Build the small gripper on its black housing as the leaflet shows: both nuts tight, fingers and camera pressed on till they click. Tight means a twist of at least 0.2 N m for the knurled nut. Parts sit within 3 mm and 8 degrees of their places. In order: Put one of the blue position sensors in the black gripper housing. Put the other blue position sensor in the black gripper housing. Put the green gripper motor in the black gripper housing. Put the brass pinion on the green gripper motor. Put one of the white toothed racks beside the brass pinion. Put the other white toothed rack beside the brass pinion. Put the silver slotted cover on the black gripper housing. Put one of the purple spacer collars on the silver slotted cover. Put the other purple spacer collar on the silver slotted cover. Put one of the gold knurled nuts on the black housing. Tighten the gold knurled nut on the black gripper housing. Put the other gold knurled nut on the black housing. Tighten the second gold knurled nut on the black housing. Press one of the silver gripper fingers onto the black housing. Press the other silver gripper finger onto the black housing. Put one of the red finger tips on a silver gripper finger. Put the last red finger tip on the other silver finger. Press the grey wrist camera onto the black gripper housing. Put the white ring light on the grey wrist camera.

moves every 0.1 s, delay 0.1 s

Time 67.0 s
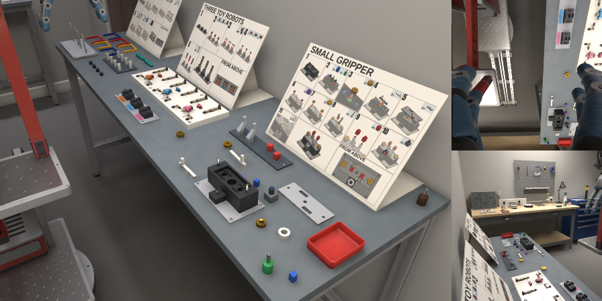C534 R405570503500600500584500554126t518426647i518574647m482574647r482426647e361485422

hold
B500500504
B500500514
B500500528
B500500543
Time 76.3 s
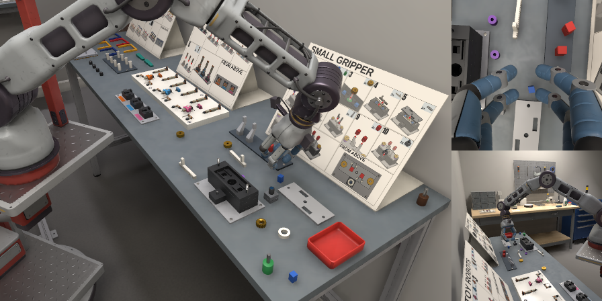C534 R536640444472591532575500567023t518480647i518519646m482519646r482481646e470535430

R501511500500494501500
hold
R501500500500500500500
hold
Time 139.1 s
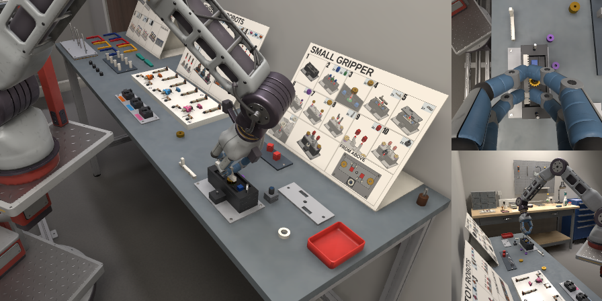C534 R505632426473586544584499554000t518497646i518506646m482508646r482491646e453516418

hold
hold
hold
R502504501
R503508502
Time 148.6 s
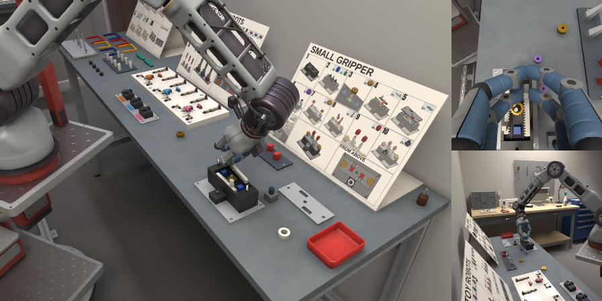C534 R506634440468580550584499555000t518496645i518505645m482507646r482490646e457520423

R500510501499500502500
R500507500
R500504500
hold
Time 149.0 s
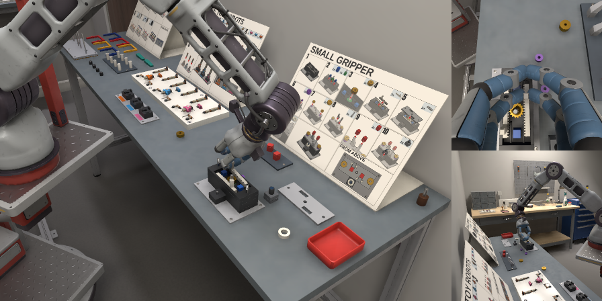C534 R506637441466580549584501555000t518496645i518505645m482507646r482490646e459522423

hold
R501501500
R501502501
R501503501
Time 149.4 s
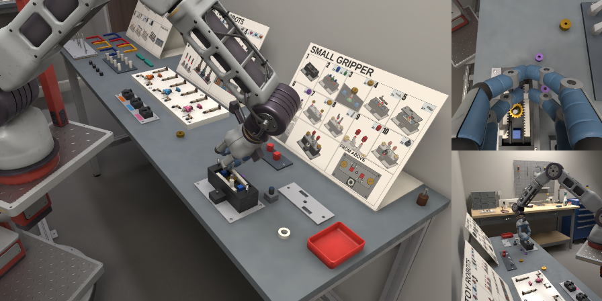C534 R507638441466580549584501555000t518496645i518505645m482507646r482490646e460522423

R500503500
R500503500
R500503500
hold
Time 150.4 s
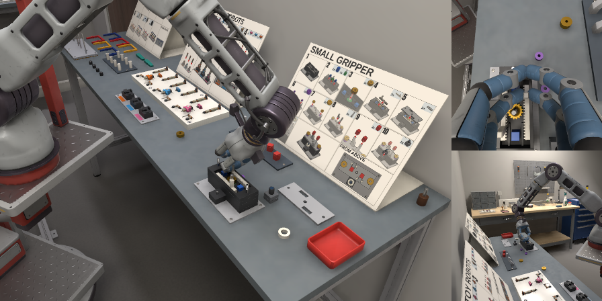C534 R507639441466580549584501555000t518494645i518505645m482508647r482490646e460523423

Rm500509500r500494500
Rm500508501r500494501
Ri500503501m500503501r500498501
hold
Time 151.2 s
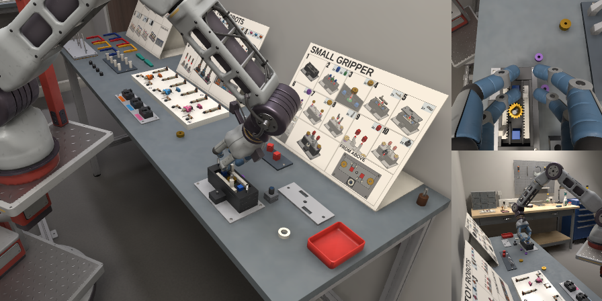C534 R506637441466580549584501555016t518484646i518516647m482517647r482484647e460522423

R500489500
R500494500
hold
hold
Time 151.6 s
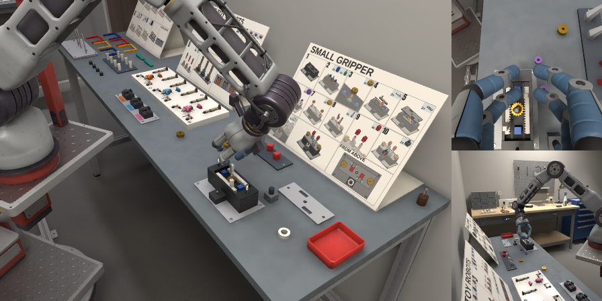C534 R506633441466580549584501555016t518484646i518516647m482517647r482484647e458520423

hold
R506496497498500499500t500496500i500504500m500503500r500497500
R513493494496500497500t500493500i500507500m500507500r500493500
R526494489492500495500t500490500i500510500m500510500r500490500
R537498484488500492500t500489500i500511500m500511500r500489500
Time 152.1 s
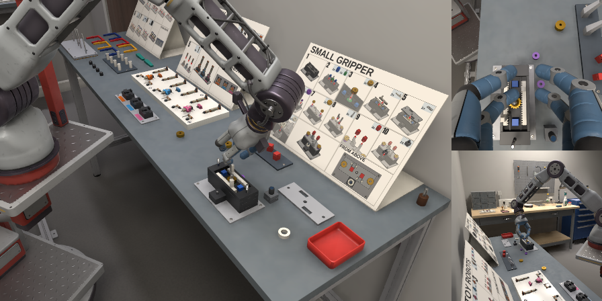C534 R510631439469583546584501555026t518479646i518521647m482521647r482480647e457519423

R547501480484500490500t500489500i500512500m500512500r500488500
R551501478483500489500t500489500i500512500m500512500r500488500
R554503477483500488500t500491500i500510500m500510500r500490500
R554503476482501487500
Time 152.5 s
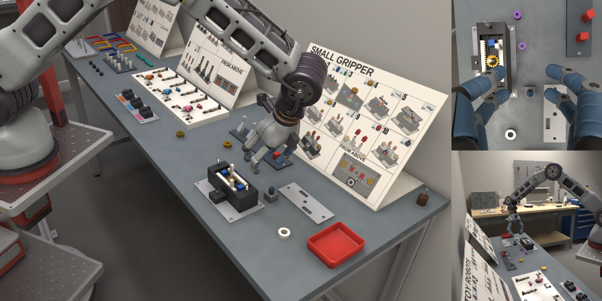C534 R530632430480594527584502555053t518465647i518534647m482534647r482466647e461523425

R553506477482501488500
R549511479484500489500
R538523484488499491500
R525532489492500493500
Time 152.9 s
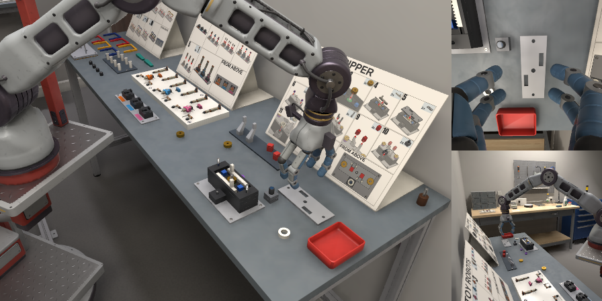C534 R551635421496600506584501554061t518461646i518539647m482539647r482461647e467531427

R512533495495500497500
R504525498
R500514500
R500505500500500499500
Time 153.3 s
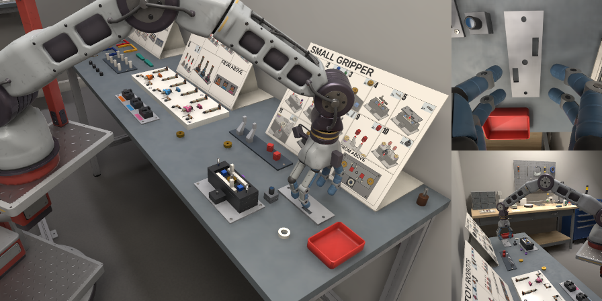C534 R555647419499600500584501554062t518461647i518539647m482539647r482461647e472539428

hold
R500500500
R500502500
R499507499
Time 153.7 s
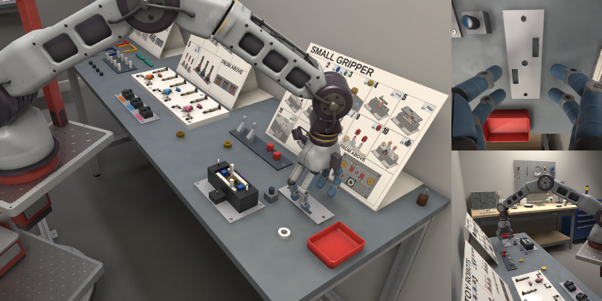C534 R555647419500600500584500554062t518461647i518539647m482539647r482461647e472539428

R499514499500501499500
R499519499
R500518500
R500512500
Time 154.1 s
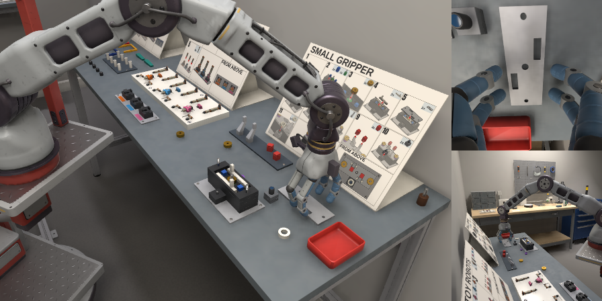C534 R555653418501600500584499554062t518461647i518539647m482539647r482461647e473541427

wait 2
Rt500502500i500498500m500498500r500502500
Rt500505500i500495500m500495500r500505500
Rt500508500i500491500m500491500r500509500
Rt500510500i500489500m500489500r500512500
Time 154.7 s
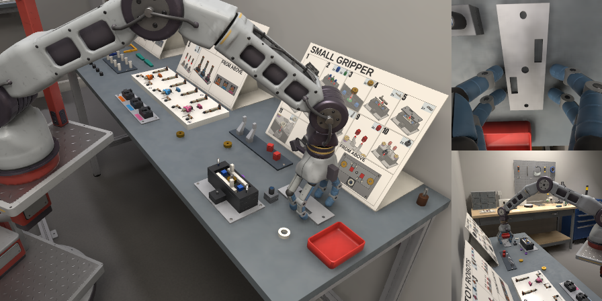C534 R555655418501600500584499554058t518463647i518537647m482537647r482462647e474543427

Rt500504500i500489500m500489500r500512500
Ri500496499m500496499r500503499
Rt500506499i500492498m500492498r500507498
R500501500t500506498
R500500500i500493498m500493498r500508498
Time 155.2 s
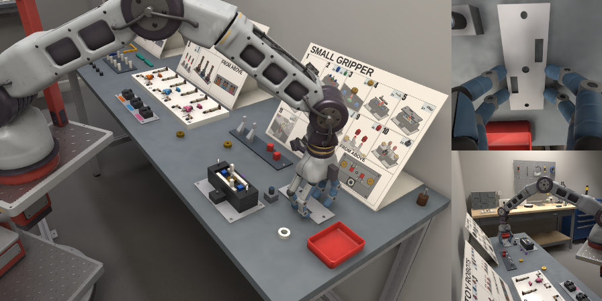C534 R555655418501600500584499554048t518467647i518531647m482531647r482467647e474543427

R500500500i500495499
R500501500t500506500i500492499m500492499r500509499
R500500500t500506499i500491498m500491498r500509498
Rt500505499i500490498m500490498r500511498
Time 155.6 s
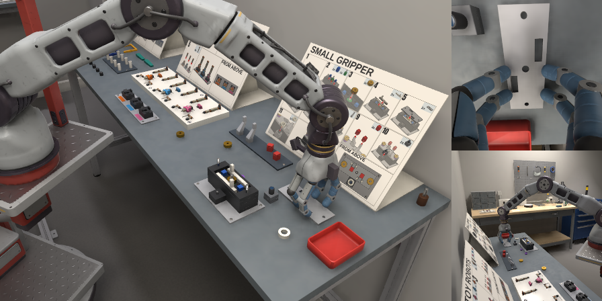C534 R555654418501600500584499554037t518473645i518527646m482527646r482471646e474542427

Rt500506499i500489497m500489497r500512497
R499499500t500507499i500487497m500487497r500514497
Rt500508498i500486496m500486496r500515496
R500498500i500485496m500485496r500516496
hold
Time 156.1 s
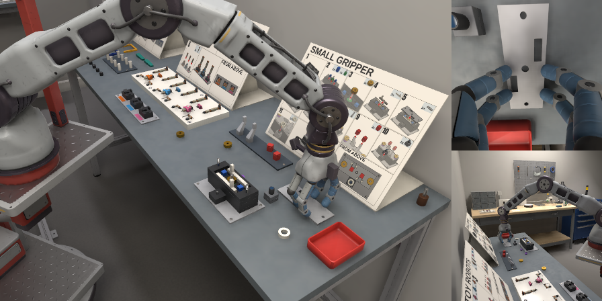C534 R555654418501600500584499554036t518474646i518526646m482526646r482471646e474542427

R501497500
R500493500
R500488500
R500486500
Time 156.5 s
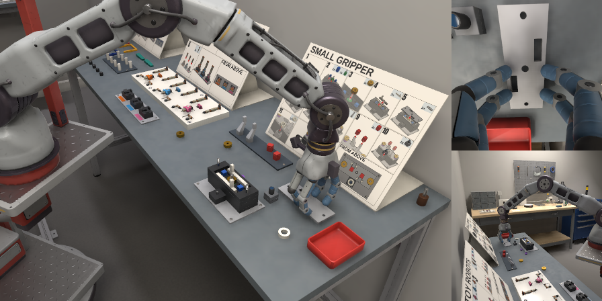C534 R555652418501600500584499554036t518474646i518526646m482526646r482471646e473541427

R500487500
R500491500
hold
hold
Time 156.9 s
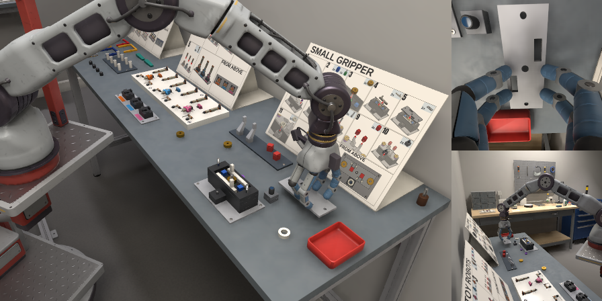C534 R555648418501600500584499554036t518474646i518526646m482526646r482471646e472539428

R493495503
R484489507
R472480514500499500500
R463475519
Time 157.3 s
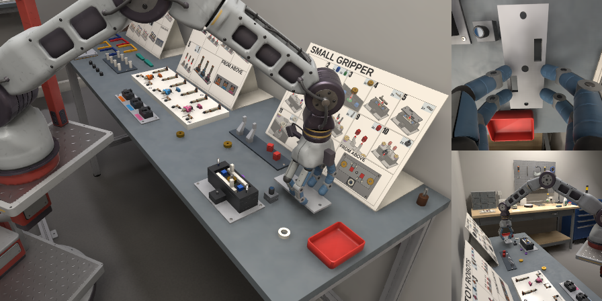C534 R551645420501600500584499554036t518474646i518526646m482526646r482471646e470535428

R455469522
R453468523
R453469523
R458474521
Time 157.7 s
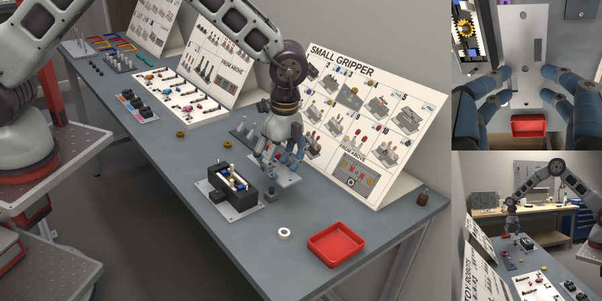C534 R533633429502600500584499554036t518474646i518526646m482526646r482471646e457517433

R470489514
R485505508
R495509503
hold
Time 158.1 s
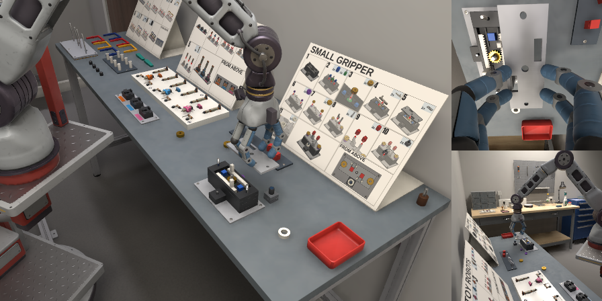C534 R522630434501600500584499554036t518474646i518526646m482526646r482471646e447508436

hold
R501500499
hold
hold
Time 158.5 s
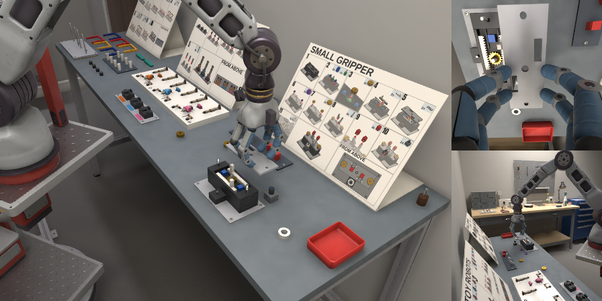C534 R522630434501600500584499554036t518474646i518526646m482526646r482471646e447508436

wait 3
R493501495500499501500
R485503491
R478504486
R475505486499500500500
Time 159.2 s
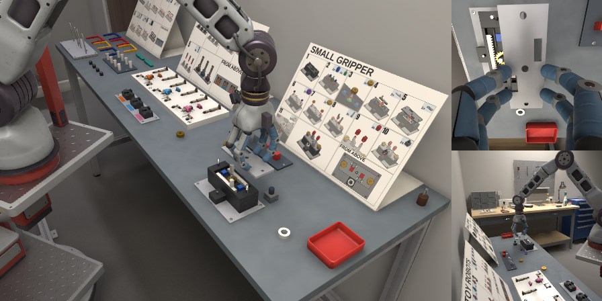C534 R519631432500600500583500555036t518474646i518526646m482526646r482471646e446508435

R479508487
R486510491
R493508495500499501500
hold
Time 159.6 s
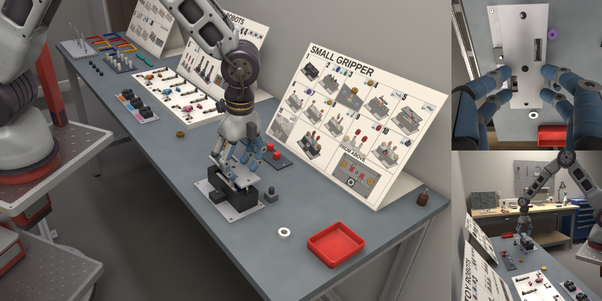C534 R511634427500600499583500555036t518474646i518526646m482526646r482471646e443505433

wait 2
R500500500500501500500
hold
R499502500
R499503500
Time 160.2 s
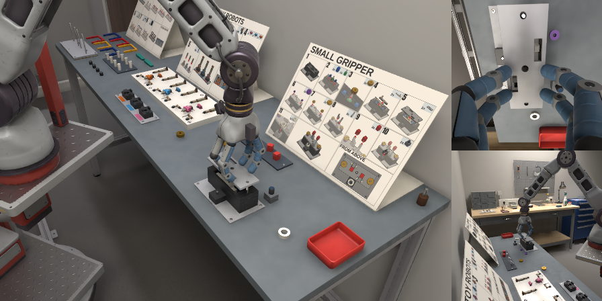C534 R511635427500600499584501555036t518474646i518526646m482526646r482471646e443505433

R500504500
R500503500
hold
hold
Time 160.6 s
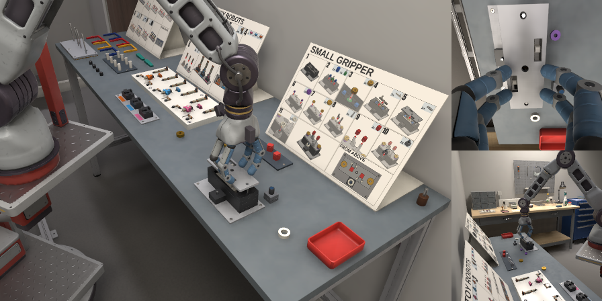C534 R511636427500600499584501555036t518474646i518526646m482526646r482471646e444506433

hold
hold
hold
R500499501
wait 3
R500503500
R500506500
R500508500
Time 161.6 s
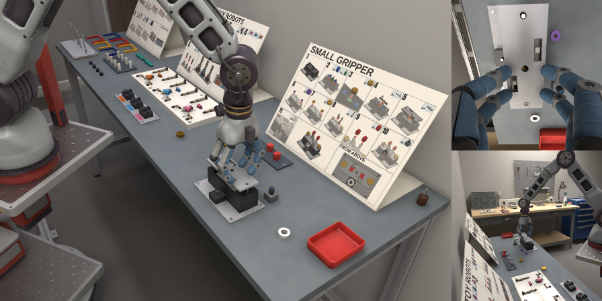C534 R511636427500600499583501555036t518474646i518526646m482526646r482471646e444506433

R500508500
R500509500
R500509500
hold
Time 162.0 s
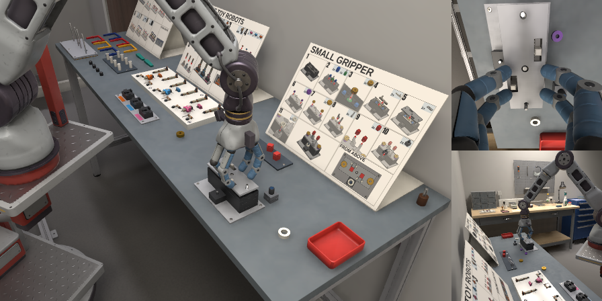C534 R511640427500600499583501555036t518474646i518526646m482526646r482471646e446508433

hold
R500501500i500486496m500486496
Rt500504499i500492498m500492498r500511498
Rt500495500i500503500m500503500r500500499
Rt500489500i500511500m500511500r500492500
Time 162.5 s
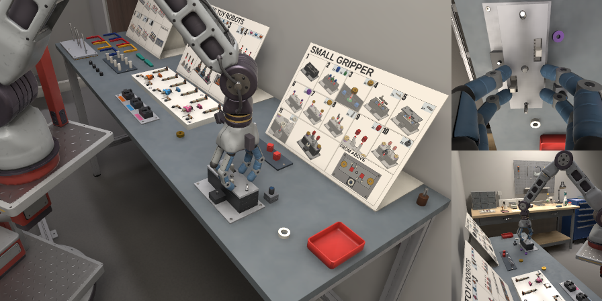C534 R511641427500600499583501555036t518473646i518526646m482526646r482471646e447508433

Rt500488500i500513500m500513500r500491500
Rt500493501i500512501m500512501
Ri500505500m500505500
Ri500501500m500501500r500499500
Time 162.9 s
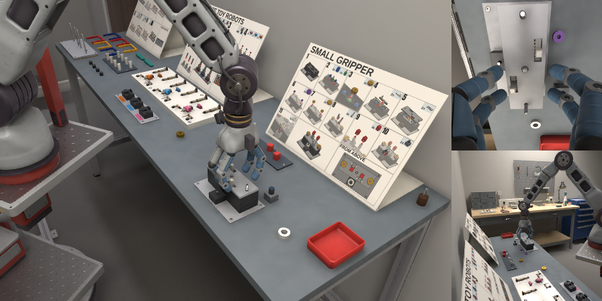C534 R511641427500600499583501555060t518462647i518538646m482538647r482463646e447508433

R500501499500501500500
R504504492501507500500
R507507485501512500500
R506506483501510500500
R502503488
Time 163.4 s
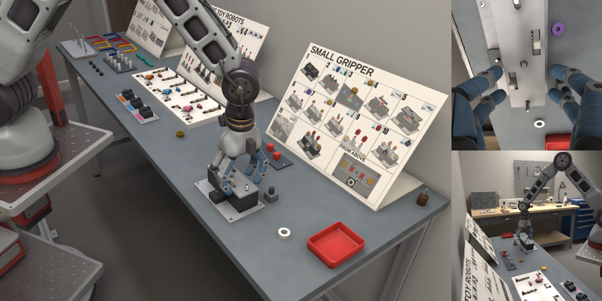C534 R512643424500600500588500548060t518462647i518538646m482538646r482462646e449510431

hold
R498500503
R490500520m500498500
R482500535
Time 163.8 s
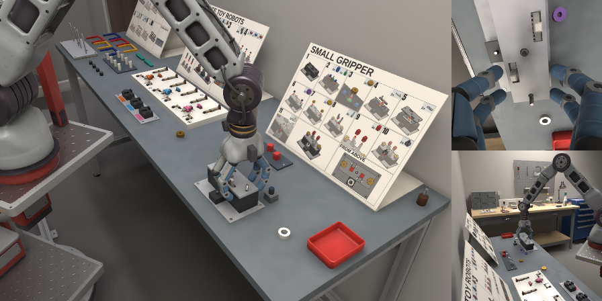C534 R513643422500600501590500545060t518462647i518538646m482540646r482462646e449510429

R477500541
R477501537
R484500527
R494500516
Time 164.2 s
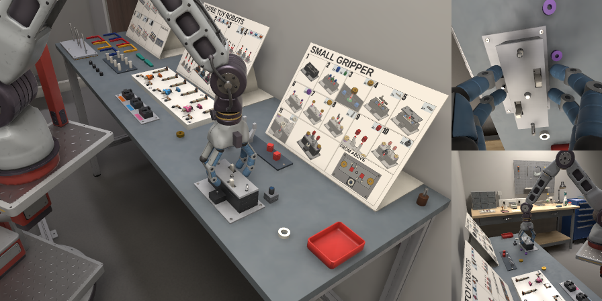C534 R504643436500600500590500545060t518462647i518538646m482538646r482462646e445506437

R499500507
hold
R497498500t500502499
R495495498
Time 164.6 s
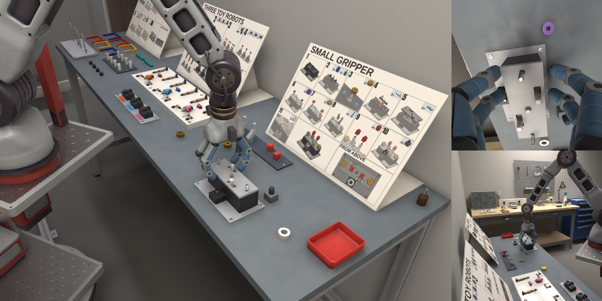C534 R502643440500600500590500545062t518461647i518538646m482538646r482462646e444506439

R496486497
R499480497
R500483498
R500493499t500499500
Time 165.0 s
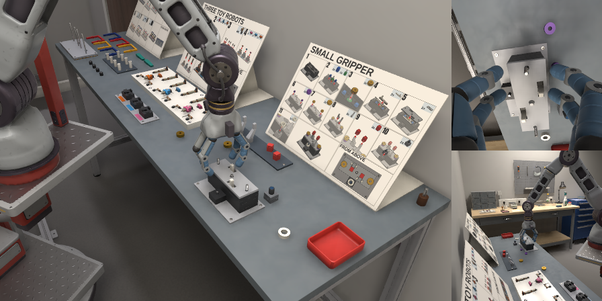C534 R501639439500600501590500545060t518463646i518538646m482538646r482462646e440503439

hold
hold
hold
Rt500495502i500505502m500505502r500495502
Rt500483503i500516503m500517503r500483503
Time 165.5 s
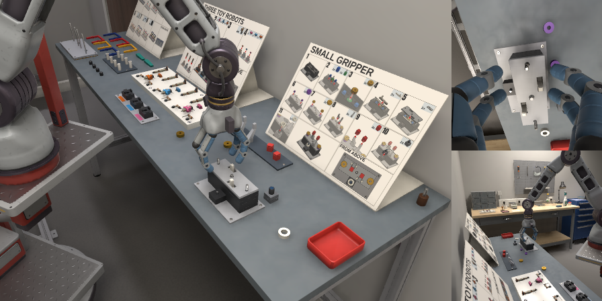C534 R501637439500600500590500545061t518462646i518539646m482538646r482462646e439502439

Rt500474502i500528501m500528501r500472501
Rt500472498i500529498m500529498r500471498
Ri500520497m500520497r500480497
Rt500489498
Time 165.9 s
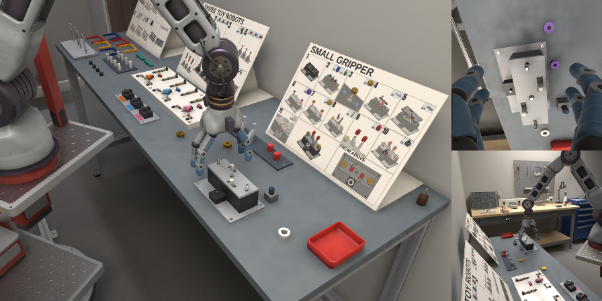C534 R501637439500600500590500545120t518432648i518568648m482568648r482432648e439502439

hold
Rt500499500
R500500502t500507500i500498500m500498500r500502500
R500499510504502501500t500511500i500494500m500495500r500505500
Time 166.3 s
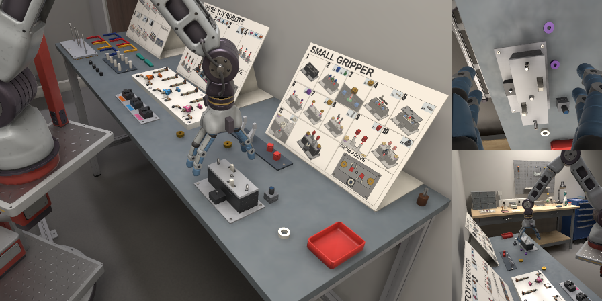C534 R501637439500600500590500545126t518426647i518573646m482574647r482426647e439502439

R501499521508504503500t500512500i500491500m500492500r500508500
R501499537514507506500t500510500i500490500m500490500r500510500
R501502550519508508500t500507500i500490500m500490500r500510500
R501514549519508508500t500505500i500490500m500490500r500511500
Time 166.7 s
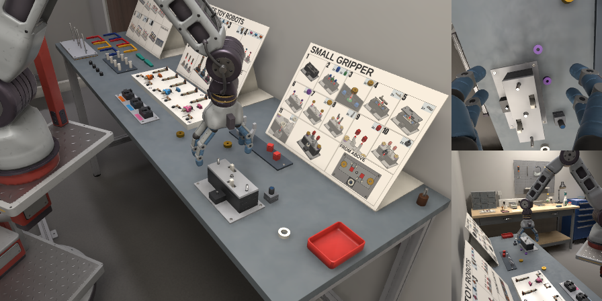C534 R501636450495599514592500538106t518440647i518562647m482563647r482437647e441503440

R501527538516507506500t500504500i500489500m500489500r500511500
R501533521510504503500t500504500i500489500m500489500r500511500
R500529508t500506499i500489499m500489499r500511499
R500518502t500507500i500489495m500489496r500511495
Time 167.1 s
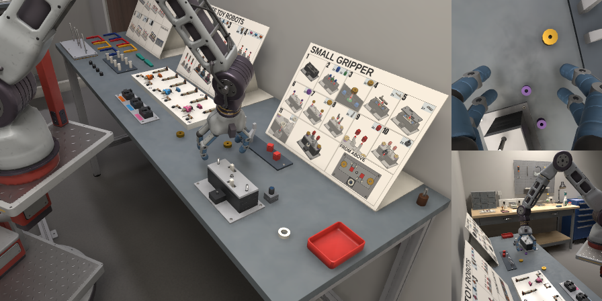C534 R501646464489594532595500531087t518446647i518549647m482550647r482450647e450510441

Rt500507500i500489490m500489491r500511490
Rt500508498i500489487m500489488r500511487
Rt500508494i500490489m500490488r500510489
Rt500508491i500490493m500490492r500510493
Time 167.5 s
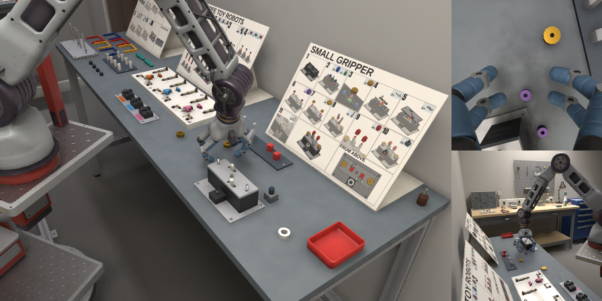C534 R501649464489594532595500531062t518456646i518534635m482535636r482466635e453513441

Rt500509488i500490497m500490496r500510497
Rt500509490i500494499m500492499r500506499
Rt500509494i500495500r500505500
R500505498t500508497
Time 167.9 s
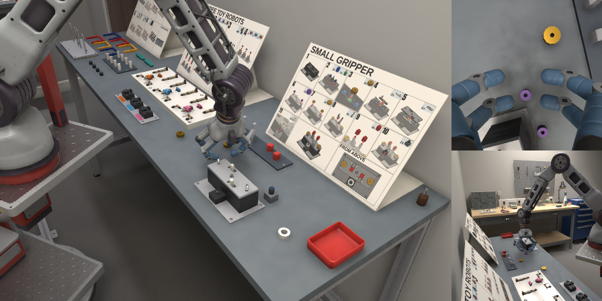C534 R501649464490594532595500531040t518468632i518524631m482524631r482476631e453513441

R499513497t500507499
R499519497t500505500
R499519499t500504500
R501513500t500502500
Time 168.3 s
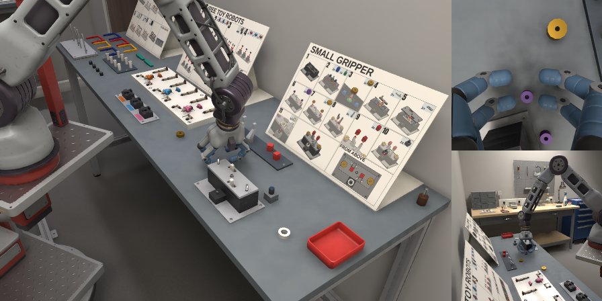C534 R501655463489594532595500531029t518477631i518522631m482522631r482478631e455515441

R500506500
R500501500
hold
Ri500499500m500499500r500501500
Rt500504500i500496500m500496500r500504500
Rt500507500i500492500m500492500r500508500
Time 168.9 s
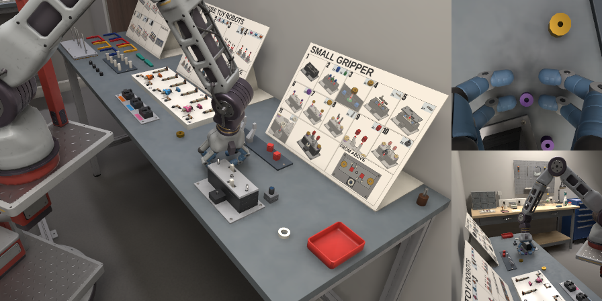C534 R501657463490594532595500531027t518478631i518521631m482522630r482479630e457517441

Rt500510500i500495500m500495500r500505500
Rt500503500i500495500m500495500r500505500
Rt500501500i500496500m500495500r500504500
Rt500501500i500496500m500498500r500501500
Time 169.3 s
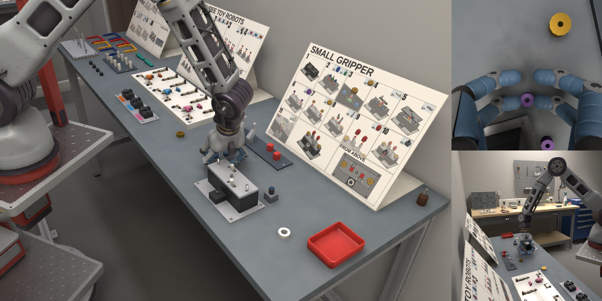C534 R501657463490594532595500531013t518486631i518515631m482516631r482485631e457517441

Rt500498500i500499500m500499500
R500501500t500500499i500497498m500496498r500504498
Rt500502497i500495496m500493496r500507496
Rt500504497i500493496m500492496r500509496
Rm500492496
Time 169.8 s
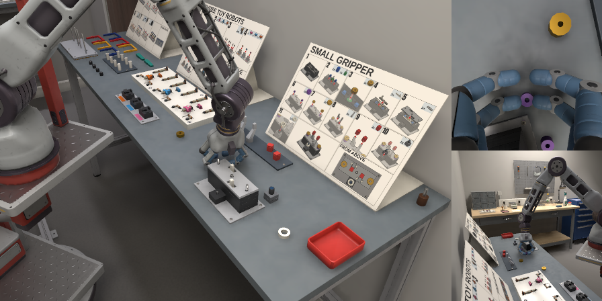C534 R501657463490594532595500531008t518486630i518510629m482514630r482486630e457518441

Ri500498499
hold
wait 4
R500499500
R500498500
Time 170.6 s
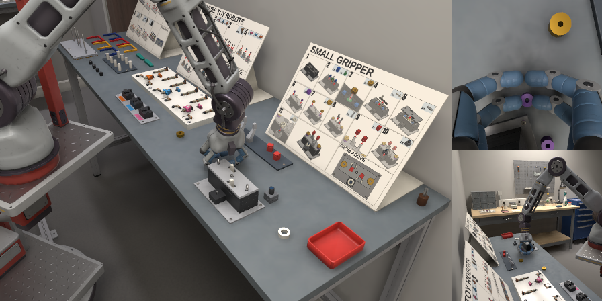C534 R501657463490594532595500531001t518489628i518506627m482514630r482486630e457518441

R500498500
R500494500
R500488500
R500484500
